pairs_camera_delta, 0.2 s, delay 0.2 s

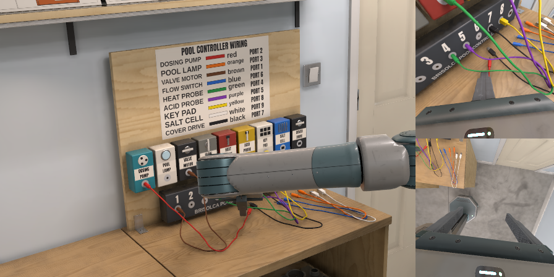R 776 -322 1710, 5 96 29, 85 -19 49, 128. L 116 241 1803, 9 55 83, 100 -3 -8, 0. Base. Camera 783, -5 -96 -29

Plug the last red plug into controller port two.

R: position x=+0 y=+0 z=+0 | L: position x=+20 y=-12 z=+36 rotation rx=-0.1 ry=+0.0 rz=+0.0 grip=+28 | base forward=+0 left=+0 turn_left=+0.0
